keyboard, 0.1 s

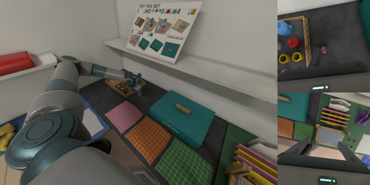R 474 232 -2, 0 100 0, 79 0 -62, 128. L 5 592 640, 31 89 33, 73 0 -69, 28. Base. Head 38 42. Camera 1380, 0 67 74, 100 0 0

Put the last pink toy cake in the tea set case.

L> r3 x4
